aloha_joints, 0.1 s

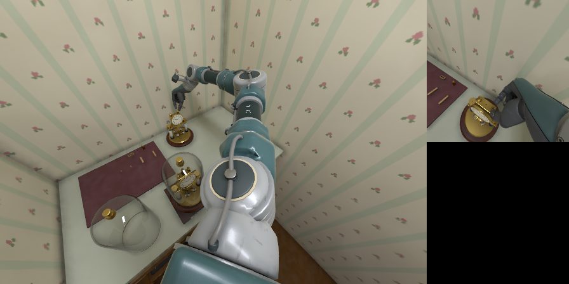R joints 72 88 -84 57 122 -50 -11, 465 -657 229, 8 34 -94, 91 -42 -7, 5, tips 15 32 124, 16 61 125, 7 43 74, -10 41 65, -22 40 58. Torso joints 822. Base. Head -73 49. Camera 75 -82 700, 20 -63 -75, -95 -30 0
[1.252, 1.539, -1.466, 1.000, 2.129, -0.864, -0.195, 0.05, 0.015, 0.032, 0.124, 0.016, 0.061, 0.125, 0.007, 0.043, 0.074, -0.010, 0.041, 0.065, -0.022, 0.040, 0.058, 0.822, 0.000, 0.000, 0.000, -1.266, 0.850]

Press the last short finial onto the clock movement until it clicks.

[1.251, 1.539, -1.466, 0.999, 2.130, -0.864, -0.195, 0.07, 0.015, 0.030, 0.124, 0.016, 0.064, 0.125, 0.007, 0.043, 0.074, -0.010, 0.041, 0.065, -0.022, 0.039, 0.059, 0.822, 0.000, 0.000, 0.000, -1.266, 0.850]
